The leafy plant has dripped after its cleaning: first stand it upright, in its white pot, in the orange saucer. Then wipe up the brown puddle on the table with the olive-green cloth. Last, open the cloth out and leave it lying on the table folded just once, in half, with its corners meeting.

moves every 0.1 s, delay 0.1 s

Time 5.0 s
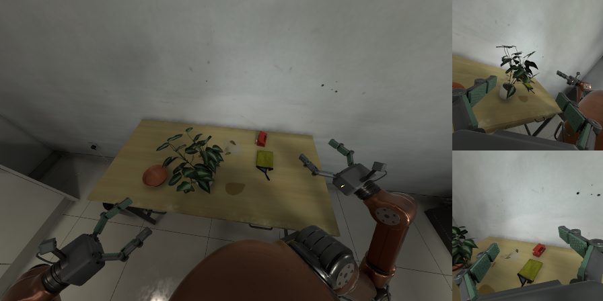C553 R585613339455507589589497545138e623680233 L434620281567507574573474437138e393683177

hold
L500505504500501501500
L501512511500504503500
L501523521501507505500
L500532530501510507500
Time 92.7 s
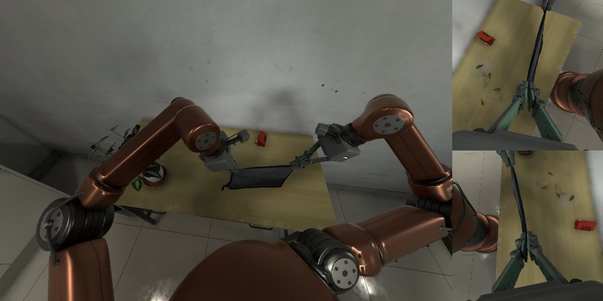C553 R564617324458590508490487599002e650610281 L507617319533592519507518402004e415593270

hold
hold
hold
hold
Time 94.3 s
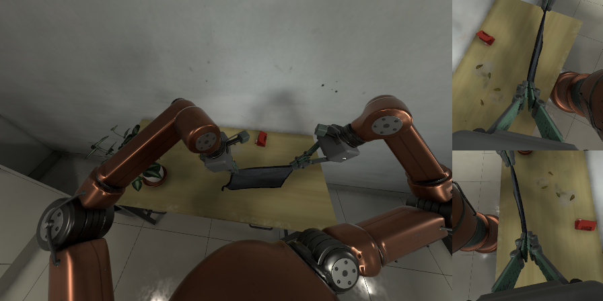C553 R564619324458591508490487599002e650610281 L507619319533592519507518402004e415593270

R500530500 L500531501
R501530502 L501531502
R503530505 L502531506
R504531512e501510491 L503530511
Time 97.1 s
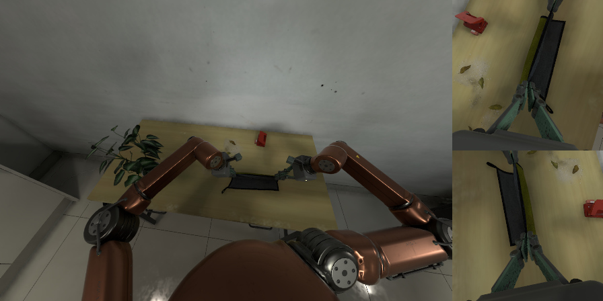C553 R565668336464590523502476597002e653626266 L507668340535591524498526403004e417621272

R498515484501502500500 L498515483501502500500
R499516487501501499500 L498516487
R499517490502502499500 L498518490500502501500
R499517492 L499517493500502501500
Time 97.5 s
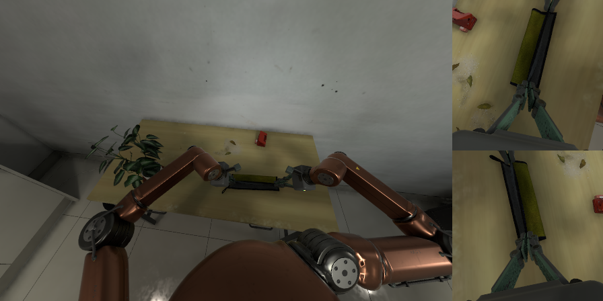C553 R564673330465590526504474596002e653628258 L507673333536590524496527404004e412626269

R500511496 L499511496
hold
hold
hold
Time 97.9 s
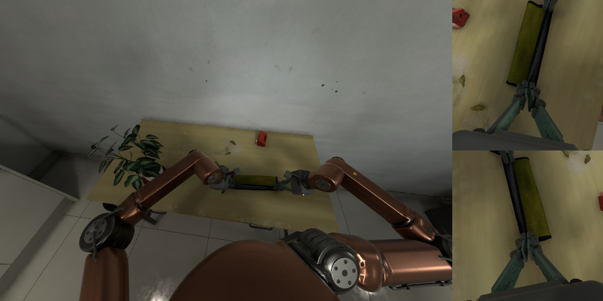C553 R564677328465590527505473596002e653629255 L507677332535590524495527404004e412628268

R500497500501501500514 L500497500500500500512
R500494500501501500528 L500494500500500500526
R500493499 L500493500
R501494499500500500522 L500493499501500500522
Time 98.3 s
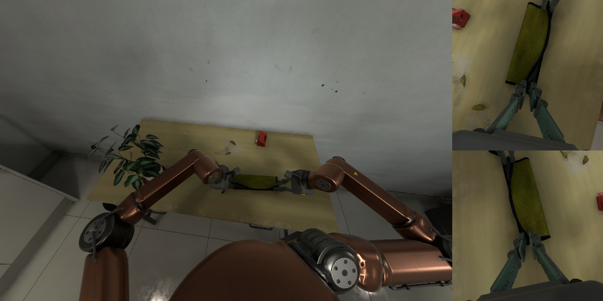C553 R564676329465590528505472596014e653629255 L507676332535590524495527404014e412628268

R503491498 L496490498
R508486497500500500508 L491483497500500500509
R514477495e499500487 L484472495
R522472493e497510481 L479464494
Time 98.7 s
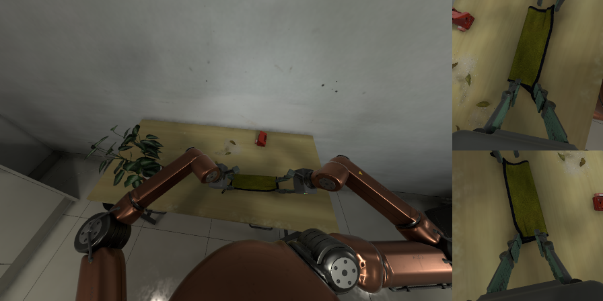C553 R566672328465590528505472596035e653628254 L505672331535590524495528404036e410626268

R530467492e496512476 L474457493
R536466491e495517474 L472456492500500500500
R539466490e494516478 L474461492
R538468490e495511482 L480470494
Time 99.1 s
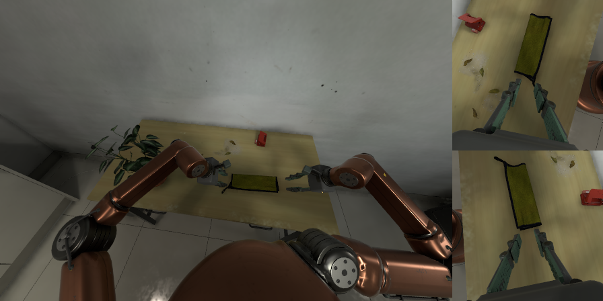C553 R577660325465589528505472596035e652632246 L495657329535590524495528404036e404619265

R533474492e497502486 L489482497
R525480494
R514489496
hold
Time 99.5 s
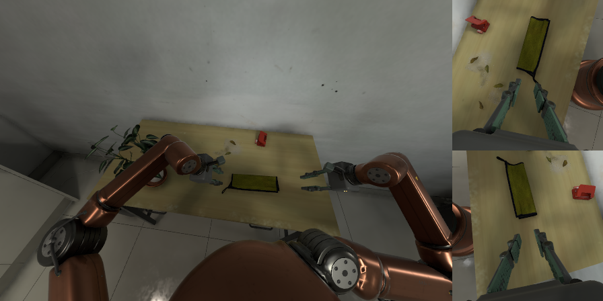C553 R588651322465589528505472596035e650635239 L492650328535590524495528404036e400615263

hold
hold
hold
hold
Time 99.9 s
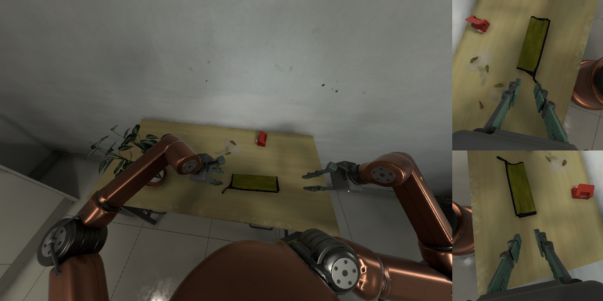C553 R589650322465590528505472596035e651634238 L492650328535590524495527404036e401614262

hold
hold
hold
hold
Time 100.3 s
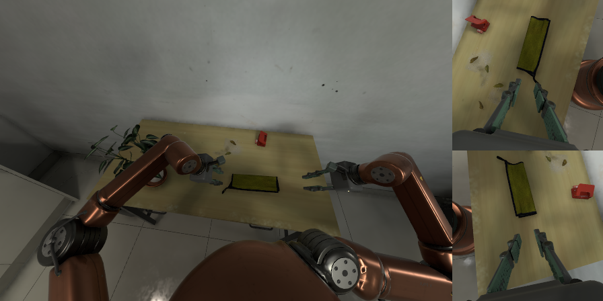C553 R589650322465590528505472596035e651634238 L492650328535590524495527404036e401614262

hold
hold
hold
hold
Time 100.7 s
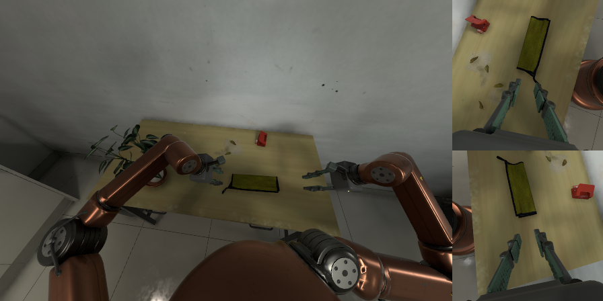C553 R589650322465590528505472596035e651634238 L492650328535590524495527404036e401614262

hold
hold
hold
hold
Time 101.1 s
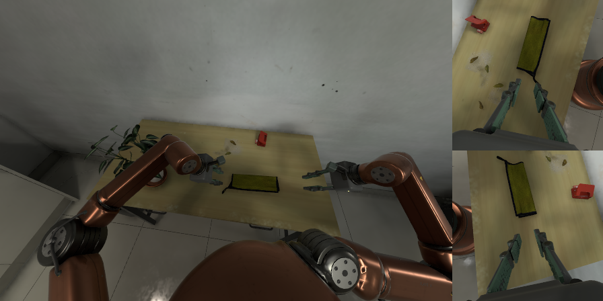C553 R589650322465590528505472596035e651634238 L492650328535590524495527404036e401614262

hold
hold
hold
hold
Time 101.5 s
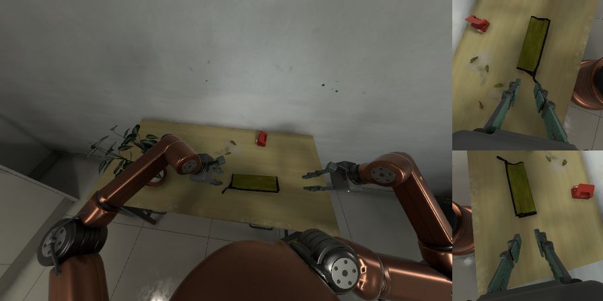C553 R589650322465590528505472596035e651634238 L492650328535590524495527404036e401614262

done
